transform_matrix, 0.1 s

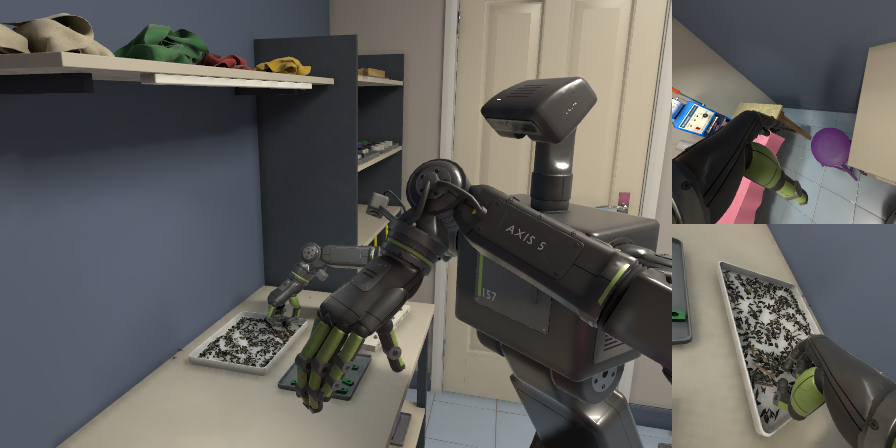R 231 -706 19, 0 0 -100, 100 -4 0, 4, tips 17 33 106, 18 61 108, 6 43 74, -10 40 66, -22 39 59. L 489 133 362, 0 0 -100, -100 0 0, 96, tips 15 12 123, 21 -106 124, 4 -106 125, -13 -107 122, -28 -104 102. Base. Camera 748 575 662, -46 -85 -24, -88 48 -1
right matrix: 0.043 0.999 0.002 0.231 0.999 -0.043 0.000 -0.706 0.000 0.002 -1.000 0.019; gripper: 0.004; thumb: 0.017 0.033 0.106; index: 0.018 0.061 0.108; middle: 0.006 0.043 0.074; ring: -0.010 0.040 0.066; little: -0.022 0.039 0.059
left matrix: 0.001 -1.000 -0.002 0.489 -1.000 -0.001 0.001 0.133 -0.001 0.002 -1.000 0.362; gripper: 0.096; thumb: 0.015 0.012 0.123; index: 0.021 -0.106 0.124; middle: 0.004 -0.106 0.125; ring: -0.013 -0.107 0.122; little: -0.028 -0.104 0.102
base: 0.000 0.000 0.000

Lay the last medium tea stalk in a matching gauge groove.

right matrix: 0.043 0.999 0.003 0.231 0.999 -0.043 -0.001 -0.692 -0.001 0.003 -1.000 0.007; middle: 0.006 0.043 0.073; little: -0.022 0.040 0.059
left matrix: 0.000 -1.000 -0.001 0.489 -1.000 0.000 0.000 0.133 0.000 0.001 -1.000 0.362
